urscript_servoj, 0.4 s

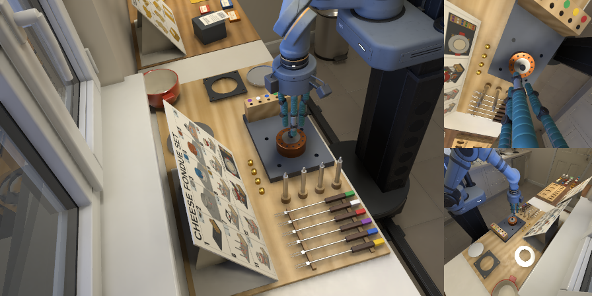R joints 23 -79 35 99 -14 53 62, 422 257 954, 0 1 -100, -35 -94 -1, 33. Torso joints 796. Base. Camera 694 929 1662, -7 -68 -73, -96 24 -13
servoj([0.4088, -1.3776, 0.6160, 1.7299, -0.2404, 0.9223, 1.0785])
rq_move(189)
set_torso([0.796])
set_base([0.000, 0.000, 0.0000])

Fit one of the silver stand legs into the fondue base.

servoj([0.1480, -1.1748, 0.7087, 1.4458, -0.3175, 1.1615, 1.0558])
